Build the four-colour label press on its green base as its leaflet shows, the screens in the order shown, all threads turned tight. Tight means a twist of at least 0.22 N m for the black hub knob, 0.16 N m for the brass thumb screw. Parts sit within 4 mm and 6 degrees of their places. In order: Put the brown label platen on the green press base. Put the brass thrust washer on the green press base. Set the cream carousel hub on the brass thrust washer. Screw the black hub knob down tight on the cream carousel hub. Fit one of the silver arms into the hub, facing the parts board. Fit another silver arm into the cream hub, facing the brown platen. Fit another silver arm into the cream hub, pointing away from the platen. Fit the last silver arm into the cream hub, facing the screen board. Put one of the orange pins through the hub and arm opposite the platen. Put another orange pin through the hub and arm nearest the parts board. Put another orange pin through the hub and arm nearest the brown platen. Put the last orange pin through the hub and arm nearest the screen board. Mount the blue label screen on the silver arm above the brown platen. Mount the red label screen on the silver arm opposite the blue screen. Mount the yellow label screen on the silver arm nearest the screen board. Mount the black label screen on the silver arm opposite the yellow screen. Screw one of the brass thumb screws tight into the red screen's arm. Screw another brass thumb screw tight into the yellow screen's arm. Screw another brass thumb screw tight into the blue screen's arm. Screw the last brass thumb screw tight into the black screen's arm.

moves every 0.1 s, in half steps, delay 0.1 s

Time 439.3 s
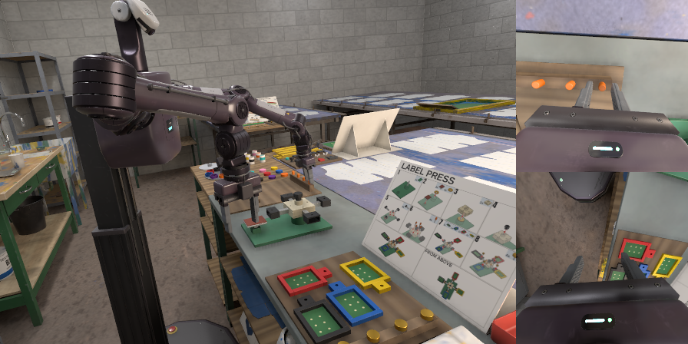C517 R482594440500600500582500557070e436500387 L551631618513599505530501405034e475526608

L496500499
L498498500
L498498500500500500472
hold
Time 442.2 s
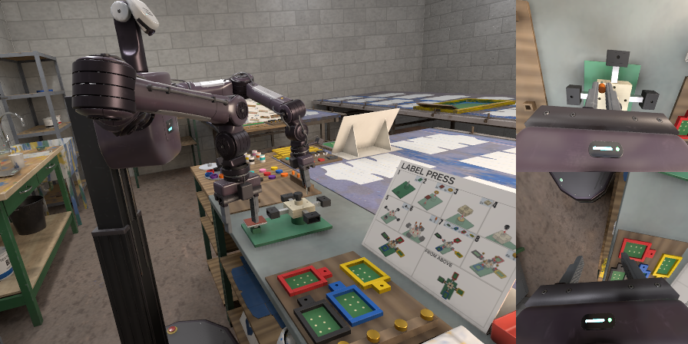C517 R482594440500600500582500557070e436500387 L537609544513599504530500405013e482512594

L492506467
L496502487
L496500497
hold
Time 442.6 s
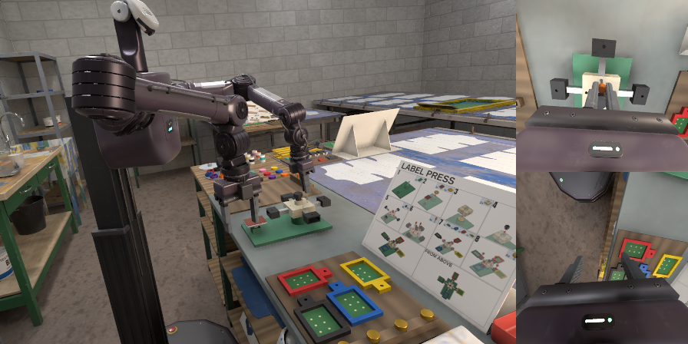C517 R482594440500600500582500557070e436500387 L536611537513599504530500405013e484514587

L498498502500498500500
hold
hold
hold
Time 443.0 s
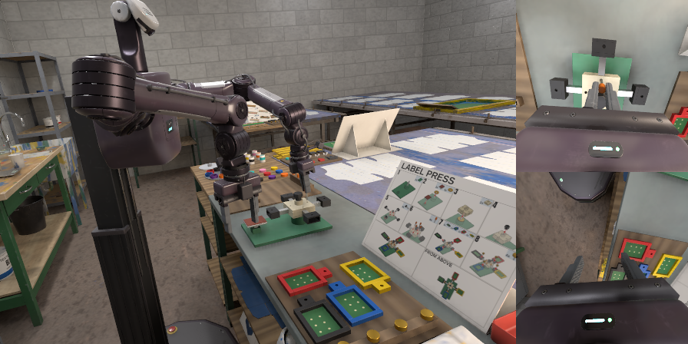C517 R482594440500600500582500557070e436500387 L536611537513599505531500405013e484514587

hold
L497500506
L497500506
hold
hold
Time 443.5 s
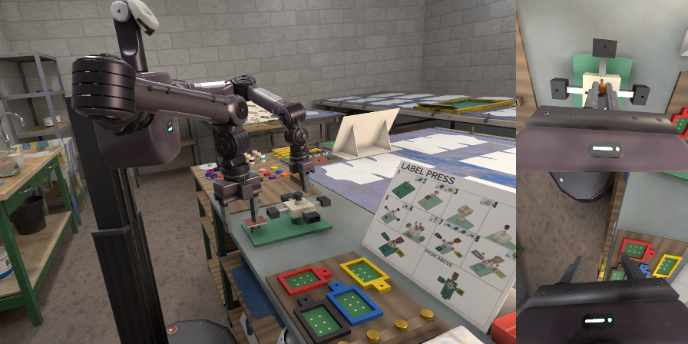C517 R482594440500600500582500557070e436500387 L536611537513599505531500405013e484514587

L500502502500500498500
L500504502503500496500
L498508502
L498512502
